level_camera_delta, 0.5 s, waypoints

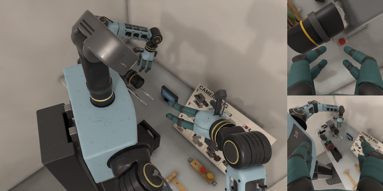R 140 526 367, -27 54 80, 96 22 18, 112, tips 19 -66 131, 19 66 131, -19 66 131, -19 -66 131. L -5 930 953, -30 95 -7, -18 1 98, 38, tips 19 27 131, 19 -27 131, -19 -27 131, -19 27 131. Base. Camera 1113, 0 78 62, 100 0 0

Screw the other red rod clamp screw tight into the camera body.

R501500499500500500500 L550418404494573500501t500500500i500500500m500500500r500500500 B500500500
